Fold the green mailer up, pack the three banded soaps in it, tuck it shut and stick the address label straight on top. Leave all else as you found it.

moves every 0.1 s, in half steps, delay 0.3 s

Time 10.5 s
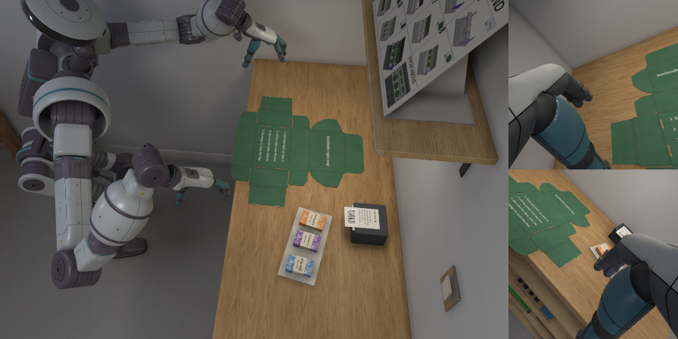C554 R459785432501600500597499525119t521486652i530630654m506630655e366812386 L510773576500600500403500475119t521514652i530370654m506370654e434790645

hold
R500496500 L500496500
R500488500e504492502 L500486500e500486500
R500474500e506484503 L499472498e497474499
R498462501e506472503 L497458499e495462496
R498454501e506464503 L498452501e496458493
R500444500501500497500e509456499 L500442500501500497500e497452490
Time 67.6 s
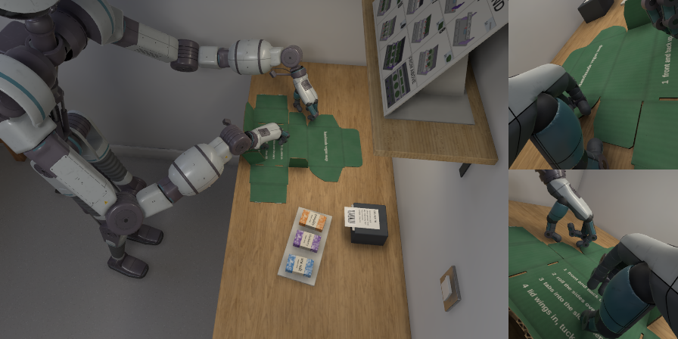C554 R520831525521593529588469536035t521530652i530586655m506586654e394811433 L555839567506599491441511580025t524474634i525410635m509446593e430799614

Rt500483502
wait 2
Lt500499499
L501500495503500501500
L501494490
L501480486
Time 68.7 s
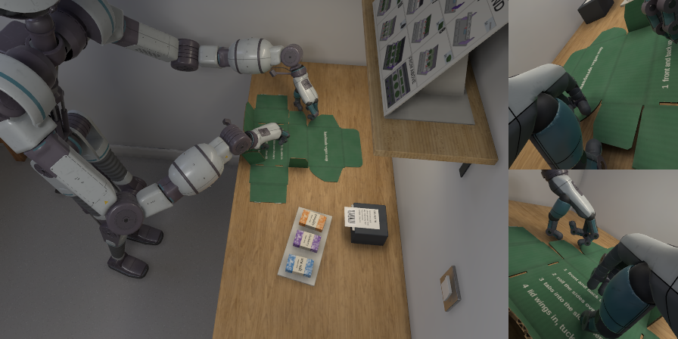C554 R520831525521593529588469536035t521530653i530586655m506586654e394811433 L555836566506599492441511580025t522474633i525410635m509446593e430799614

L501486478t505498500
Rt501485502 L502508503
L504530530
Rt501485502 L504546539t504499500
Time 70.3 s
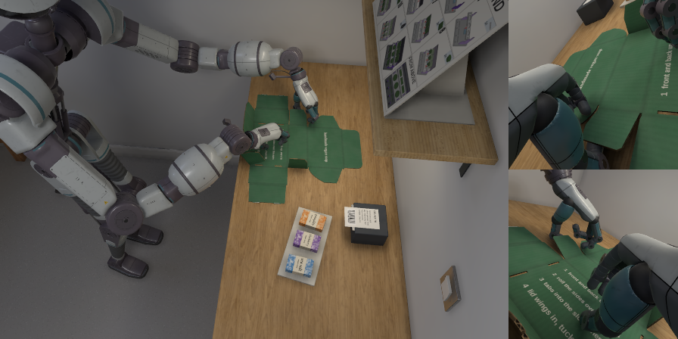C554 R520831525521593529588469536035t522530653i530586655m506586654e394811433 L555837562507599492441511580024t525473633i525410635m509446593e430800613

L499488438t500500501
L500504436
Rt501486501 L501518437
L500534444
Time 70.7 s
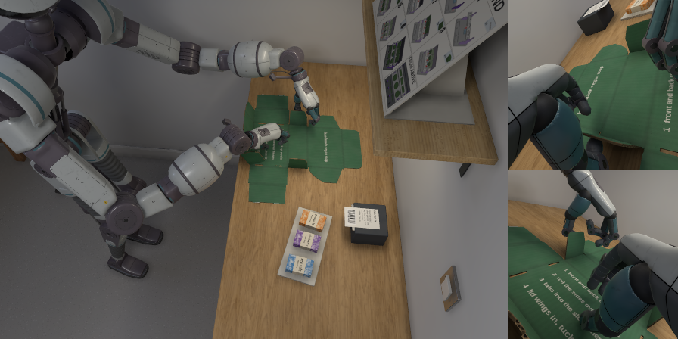C554 R520831525521593529588469536036t521530653i530586655m506586654e394811433 L554830552507599492441511580025t524473633i525410635m509446593e432799610

L499544454
R501528502t501487501 L501538469t500499499
L503524485
L502500503499506503500
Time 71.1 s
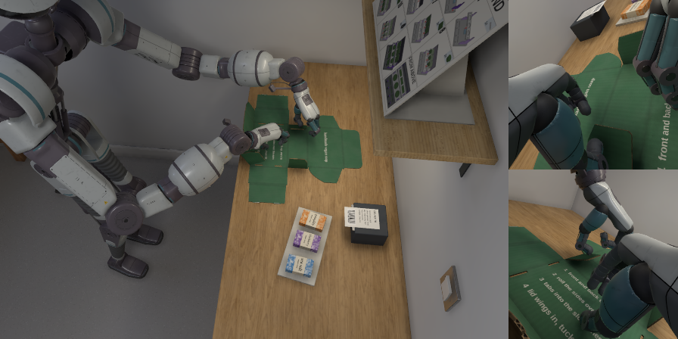C554 R520831525521593529588469536035t521530653i530586655m506586654e394811433 L553833539506599492441510580025t524474634i525410635m509446593e433801604

L501474518497510506500
L506444534497518511500
L511426542495524515500
Rt501488502 L519416549494526517500
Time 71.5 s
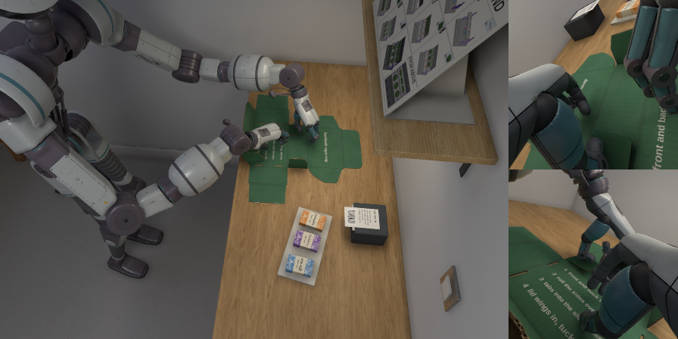C554 R520831524521593529588469536036t522530652i530586655m506586654e394811433 L553835537505600491443510582024t524473633i525410635m509446593e433802601

R501528502 L521420548494526517500
R501530502 L518444536496518514500
Rt501489502 L512472521500510507500
L504494507
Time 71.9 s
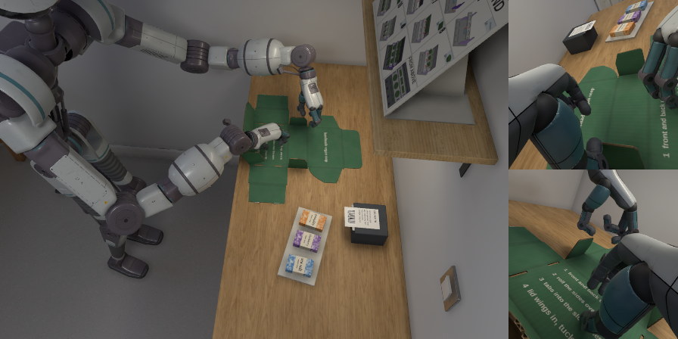C554 R520831525521593529588469536036t522529653i530586655m506586654e394811433 L554820545494599488456509589024t524473633i525410635m509446593e442793604

hold
R501528502 L505502501
Rt500489502
hold
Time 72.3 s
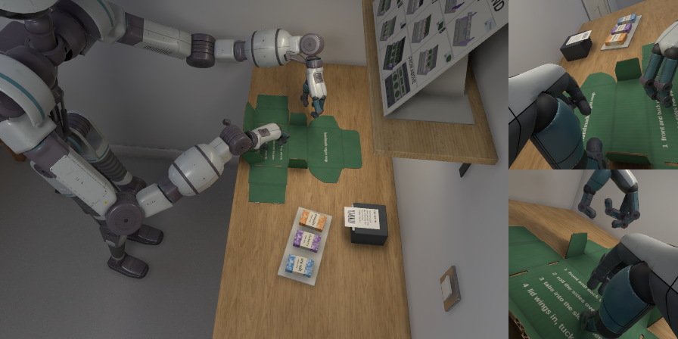C554 R520831524521593529588469536035t522530653i530586655m506586654e394811433 L555813549489599487462508592024t524473633i525410635m509446593e448785604

Lt501503505i499496507m500500505
Rt500489502 Lt501513516i500484517m499498524
Lt500527519i502469518m497473549
Lt497534513i504471510m497434552
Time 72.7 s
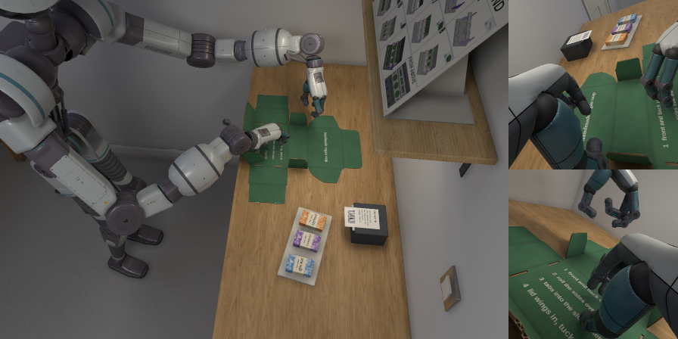C554 R519831524521593529588469536035t522530653i530586655m506586654e394811433 L555813549489599487462508592024t524473633i525410635m509446594e449785604

Rt500489502 Lt499526504i505479501m499437534
Lt498513499i504491499m500457510
Lt499506498m500479500
hold
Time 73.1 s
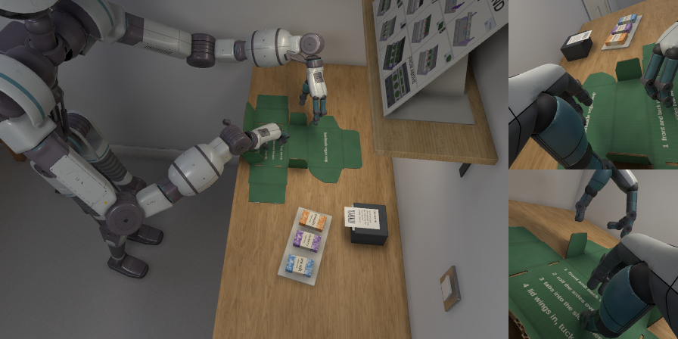C554 R519831524521593529588469536035t522530653i530586655m506586654e394811433 L555813549489599488462508592095t523505654i527377654m505403651e449785604

Lm500494500
L502506503498504501500t499493501i500502500m500504500
L497510511496518505500t499489502i500505501m500508500
L490512519492530507500t500487501i500508501m500511500
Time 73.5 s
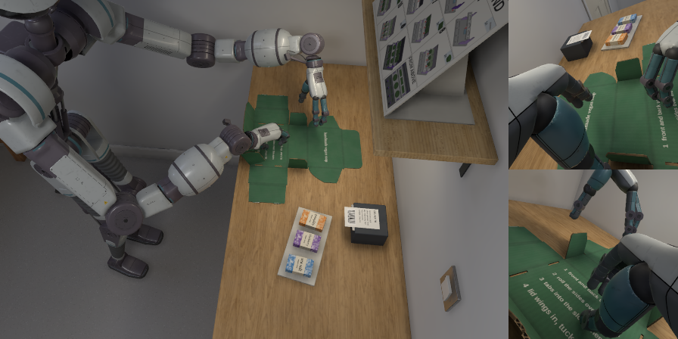C554 R519831524521593529588469536035t522531653i530586655m506586654e394811433 L555813549489599488462508592119t522514652i530370654m505371654e449785604

Rt500488502 L488512523491536508500t500488500i500509500m500511500
L486514524492538509500t500489500i500510500m500511500
L488516523492538509500t500489500i500510500m500511500
L489516520493534508500t500489500i500510500m500511500
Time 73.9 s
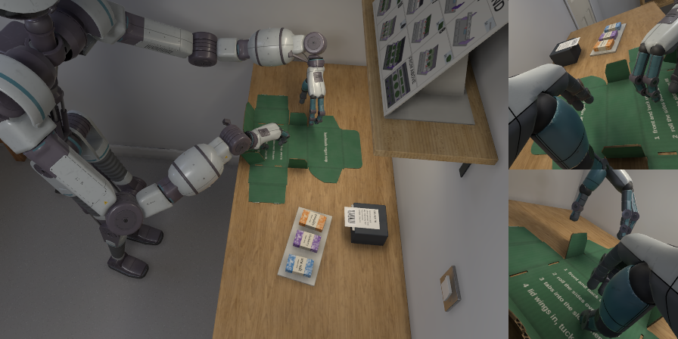C554 R519831524521593529588469536035t522531653i530586655m506586654e394811433 L553814551485598486476510596102t521501653i530378655m506380654e451783603

L494522513496524505500t500489500i500511500m500511500
L499528505498512504500t500489500i500511500m500511500
Rt499488501 L502536499t500490500i500511500m500511500
L502536496501502502500t500491500i500510500m500511500
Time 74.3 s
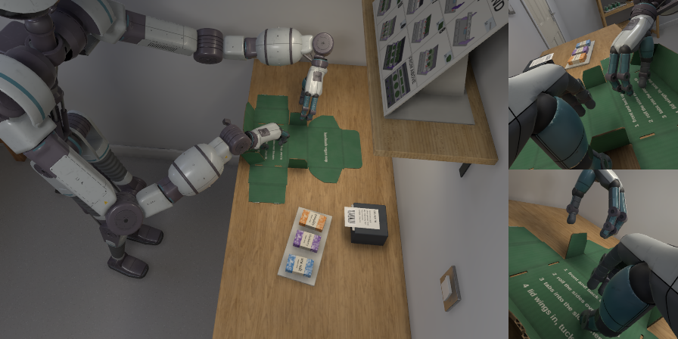C554 R519831524521593529588469536035t522531653i530586655m506586654e394811433 L549816556477596485500516599075t521488653i530391655m506394654e457776599

L504536495t500492500i500510500m500511500
L504534495t500492500i500511500m500511500
L504528495t500492500i500511500m500505500
Rt500488501 L503520498t500498500i500505500m500504500
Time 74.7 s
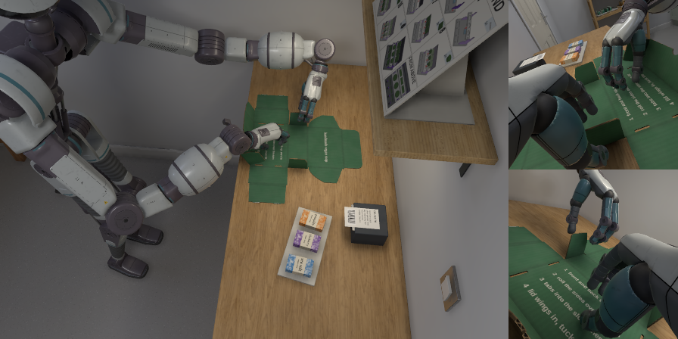C554 R519831525521593529588469536035t521530653i530586655m506586654e394811433 L549823555475596485503517599049t521476653i530405655m506408654e458775597

Lt500497500i500504500
Lt500498499i500503499m500503499
Lt501489498i500508498m500504499
Rt500488502 Lt500501500i501500500m500499500
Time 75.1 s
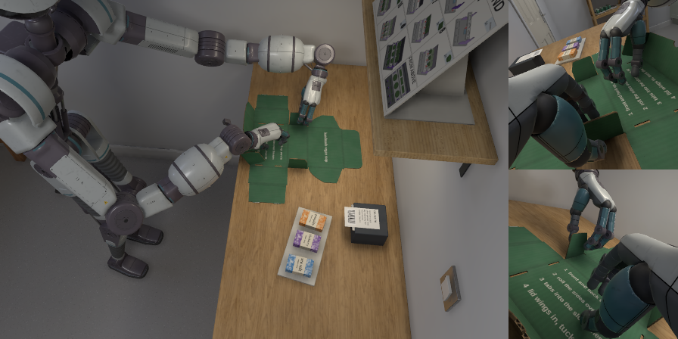C554 R519831525521593529588469536035t521530653i530586655m506586654e394811433 L549827555475596485503516599033t521469653i530416655m506416655e459775595

Lt500496500i500502500m500501500
Lt499504501i500496501m500498501
L503508501
L504508502
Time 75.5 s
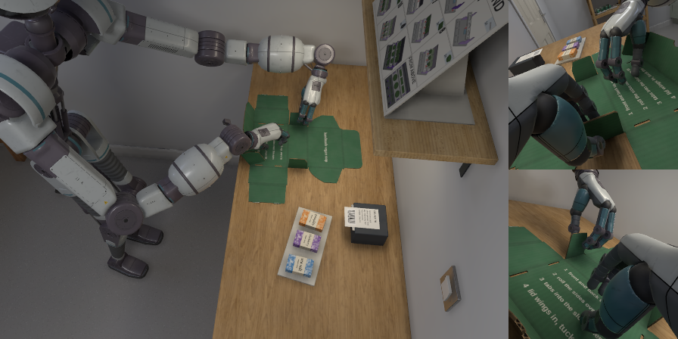C554 R520831525521593529588469536035t521530653i530586655m506586654e394811433 L549827555475596485503516599025t522464652i530420654m506418654e459775595

Lm500499500
Rt500489502 Lt500501500
hold
Lt501500500m500501500
Lt500496500i500503500m500504500
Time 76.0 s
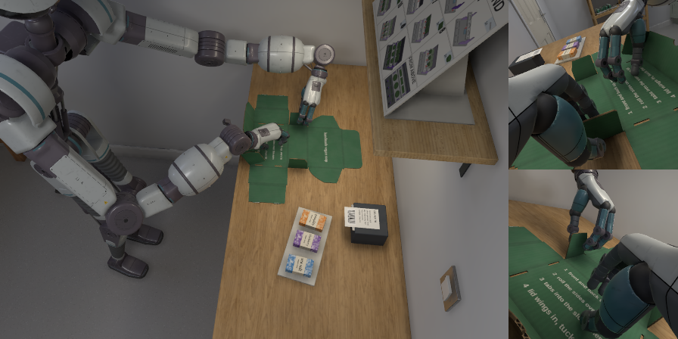C554 R519831525521593529588469536035t521530653i530586655m506586654e394811433 L549828555475596485503516599029t521466653i530417654m506417655e459775595

Li500504500m500505500
Lt500496500i500504500m500505500
Lt500496500i500504500m500505500
Li500504500m500505500
Lt500497500i500504500m500505500
Lt500496500i500505500m500505500
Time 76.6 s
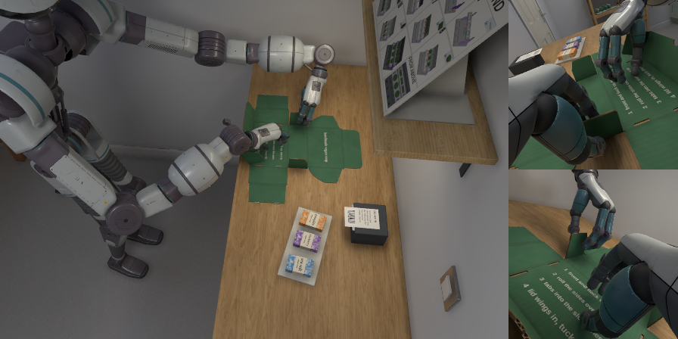C554 R519831524521593529588469536035t521530653i530586655m506586654e394811433 L549827555475596485503516599021t521463653i530421654m506422655e459775595

Li500505500m500505500
Lt500496500i500505500m500506500
Rt499489502 Lt500496500i500505500m500506500
Lt500496500i500505500
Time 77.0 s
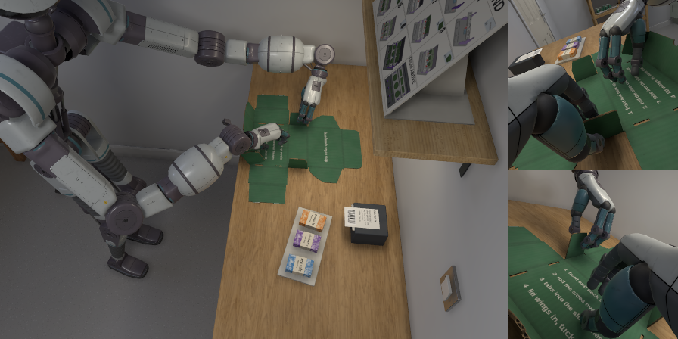C554 R519831524521593529588469536035t521530653i530586655m506586654e394811433 L549828555475596485503516599013t522460653i530425655m506427655e459775595

Lt500501500i500505500m500501499
Lt500493498i500504498m500504498
Rt499488501 Lt502479493i499511495m501508496
Lt504467486i499518491m501512494
